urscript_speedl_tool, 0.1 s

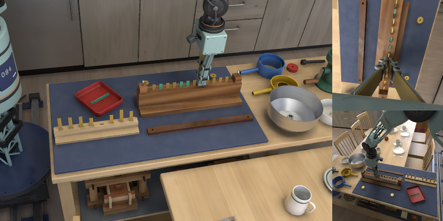R 211 960 1174, 0 100 0, -25 0 97, 1. Base. Camera 1081, 5 69 72, 100 -8 0

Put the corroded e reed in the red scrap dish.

speedl(in_tool([0.002, 0.000, -0.110, 0.00, 0.00, 0.00]), a=5)
rq_move(255)
set_base([0.000, 0.000, 0.00])
